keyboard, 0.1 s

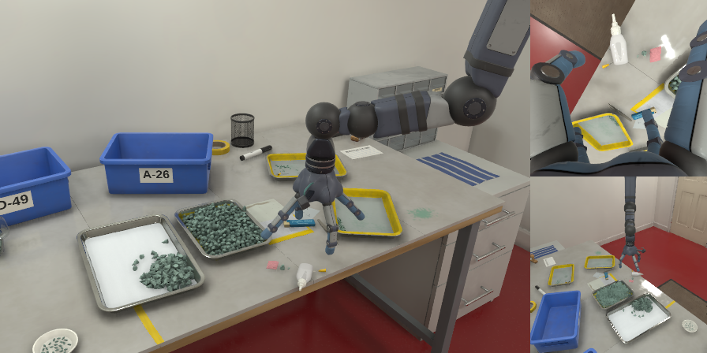R 119 583 918, -1 100 0, -37 0 93, 128, tips 0 -70 147, 113 0 130, 0 74 147, -114 0 129. Base. Camera 1427, 1 44 90, 100 -2 0

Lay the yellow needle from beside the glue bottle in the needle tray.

> d2 f7 s2 e2 x12 thumb 0 1 0 middle 0 -4 0
